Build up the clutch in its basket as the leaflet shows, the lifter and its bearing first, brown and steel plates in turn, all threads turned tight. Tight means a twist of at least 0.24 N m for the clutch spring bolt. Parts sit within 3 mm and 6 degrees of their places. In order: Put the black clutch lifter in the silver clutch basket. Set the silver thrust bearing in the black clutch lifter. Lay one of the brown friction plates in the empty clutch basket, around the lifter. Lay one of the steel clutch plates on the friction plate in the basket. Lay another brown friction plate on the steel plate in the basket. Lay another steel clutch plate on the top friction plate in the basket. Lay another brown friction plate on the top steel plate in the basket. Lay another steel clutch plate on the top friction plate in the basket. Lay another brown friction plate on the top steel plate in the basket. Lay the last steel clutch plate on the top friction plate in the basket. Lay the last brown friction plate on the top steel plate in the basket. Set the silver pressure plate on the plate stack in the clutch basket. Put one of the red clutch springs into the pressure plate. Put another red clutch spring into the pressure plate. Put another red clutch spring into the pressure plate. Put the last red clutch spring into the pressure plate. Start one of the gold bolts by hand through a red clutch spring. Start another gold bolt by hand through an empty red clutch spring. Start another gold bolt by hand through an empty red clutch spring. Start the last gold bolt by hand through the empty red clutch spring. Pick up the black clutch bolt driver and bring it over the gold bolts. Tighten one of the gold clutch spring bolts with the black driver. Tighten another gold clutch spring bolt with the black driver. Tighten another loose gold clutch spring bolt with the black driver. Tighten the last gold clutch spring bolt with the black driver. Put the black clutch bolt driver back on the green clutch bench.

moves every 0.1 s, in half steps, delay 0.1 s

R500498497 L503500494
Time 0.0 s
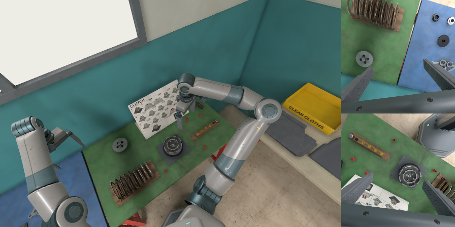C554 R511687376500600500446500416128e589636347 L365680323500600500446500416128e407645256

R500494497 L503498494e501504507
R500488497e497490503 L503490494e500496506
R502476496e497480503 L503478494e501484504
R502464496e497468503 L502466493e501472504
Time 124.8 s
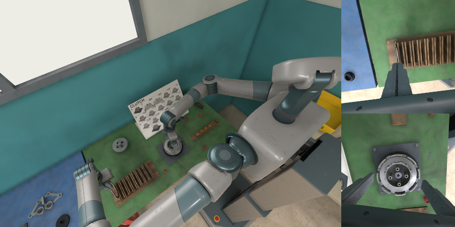C554 R487738368501600500535500406122e552666423 L402727297500600501582500557002e454640231

R503398500500482500500 L533374527508502485500e494500505
R503400500500482500500 L563418553518502469500e488502514
R503398500500480500500 L591458579530502456500e485502519
R503398500500480500500 L617492599537502446500e485502519
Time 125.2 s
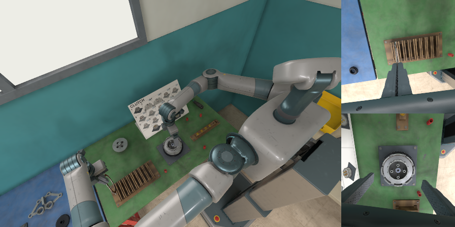C554 R487721368500600500544500410122e551656425 L406706300506600504582493557002e455640230

R504402499500482500500 L631508610542502439500e484504521
R504428499500488500500 L638516618544502436500e482504525
L639516619546500432500e478506529
L638516620546500432500e475510535
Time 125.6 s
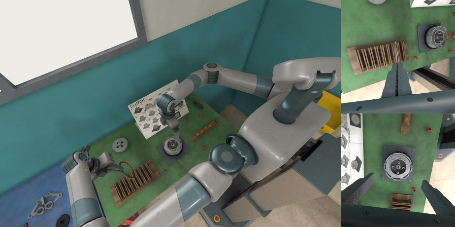C554 R487706368500600500553500415122e550647425 L425706316536590523575457550002e453640233

L635514617546500432500
L632512617546500435500
L631512616546500435500
L631510613546500435500e452530581
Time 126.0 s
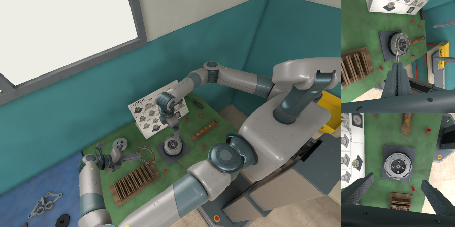C554 R487705368500600500553500415122e550646425 L446708335566563541553423535002e449642239

L629512612545500433500
L627510612545500433500
L617510604543498438500
L585508576531498454500
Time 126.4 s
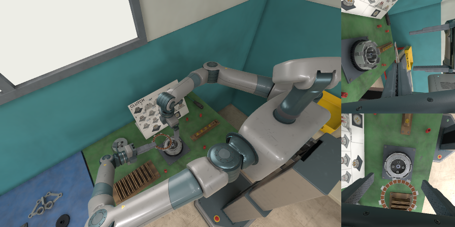C554 R487705368500600500553500415122e550646425 L467710352582524551520403513002e442648252

L548506543
hold
L510498502
hold
